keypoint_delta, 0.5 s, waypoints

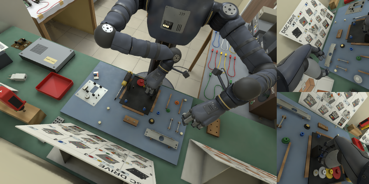R 139 660 422, -5 100 -3, -71 -5 -70, 6, tips 15 35 124, 24 56 125, 7 56 125, -10 42 58, -22 41 53. L 272 544 230, 0 100 0, 92 0 38, 35, tips 15 -22 125, 24 -72 126, 7 -72 125, -9 -40 66, -21 -39 60. Camera 708, 9 84 54, 99 -10 0

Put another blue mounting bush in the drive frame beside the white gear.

R499512501499499494507500502t499505499i500498500m499496499r500500500l501500499 L500500500504500502496500499t500500499i500500500m500500500r500500500l500500500
